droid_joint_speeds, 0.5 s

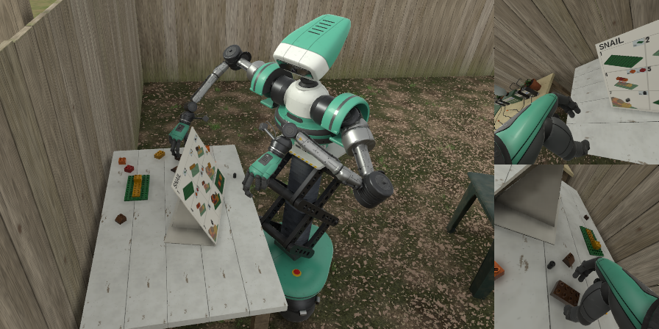R joints 56 105 -85 110 117 -19 -42, 375 -455 48, 1 0 -100, 92 39 1, 53, tips 15 13 124, 24 81 125, 7 81 125, -10 40 66, -21 39 59. L joints 57 56 -35 131 52 -98 53, 462 192 264, 0 0 -100, -100 0 0, 53, tips 15 -13 124, 24 -81 126, 6 -81 125, -10 -40 66, -21 -39 60. Torso joints 230. Base. Camera 1129 892 1001, -55 -62 -55, -77 63 5

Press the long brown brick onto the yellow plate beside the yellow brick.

[-0.01, -0.03, -0.03, -0.02, 0.02, 0.04, -0.04, 0.54, 0.000, 0.009, 0.000, 0.000, -0.010, 0.000, 0.000, -0.009, 0.000, 0.000, 0.000, 0.000, 0.000, 0.000, 0.000, 0.00, 0.00, 0.00, 0.00, 0.00, 0.00, 0.00, 0.45, 0.000, 0.000, 0.000, 0.000, 0.000, 0.000, 0.000, 0.000, 0.000, 0.000, 0.000, 0.000, 0.000, 0.000, 0.000, 0.000, 0.000, 0.000, 0.000]
